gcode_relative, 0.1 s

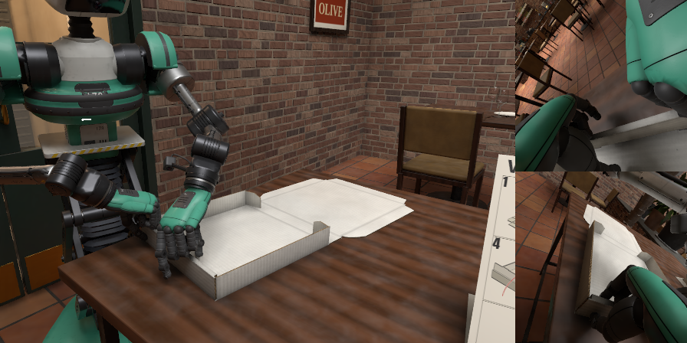R 484 10 804, -5 21 -98, 13 97 20, 0, tips 16 34 123, 17 54 125, 7 45 62, -10 43 55, -22 42 51. L 637 25 808, 12 4 -99, -42 91 -2, 49, tips 15 -3 124, 15 -90 125, 6 -43 74, -10 -40 66, -21 -40 59. Base. Camera 1228 -199 1182, -79 53 -30, 56 83 0

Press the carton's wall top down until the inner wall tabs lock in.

T1 G91 G1 X0.0 Y0.0 Z0.0 A0.0 B0.0 C0.0 S0.0
T2 G91 G1 X-0.4 Y0.2 Z8.5
